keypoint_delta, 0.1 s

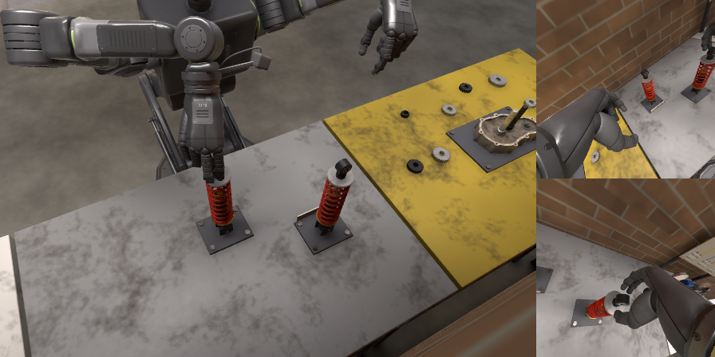R -81 564 439, 0 100 0, 4 0 -100, 41, tips 15 18 125, 24 74 126, 6 75 126, -10 40 66, -21 39 60. L 230 482 661, -25 97 -6, -25 0 97, 33, tips 15 -14 125, 15 -79 125, 6 -44 74, -10 -40 66, -22 -39 59. Base. Camera 831, 3 81 58, 100 -3 0

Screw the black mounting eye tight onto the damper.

R501500501512500488488500508t500505500i500494500m500495500r500500500l500500500 L500500500500501504502501496t500500500i500500500m500500500r500500500l501500500 B500500500
